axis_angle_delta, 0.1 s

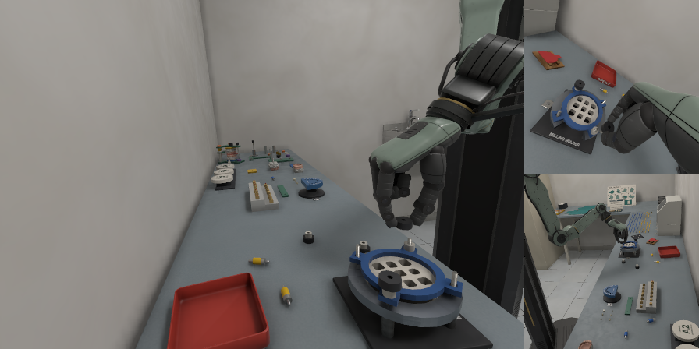R 551 124 124, 0 0 -100, 85 -52 0, 11, tips 19 34 148, 21 75 150, 9 53 79, -14 51 70. Camera 929 355 317, -44 -86 -25, -88 48 -8

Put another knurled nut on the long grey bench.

position: -1.1 -4.7 0.3; rotation: 0.00 0.00 -1.00 6.0; gripper: 0.0; thumb: 0.1 0.5 -0.1; index: 0.1 -0.6 -0.1; middle: 0.0 0.0 0.0; ring: 0.0 0.0 0.1
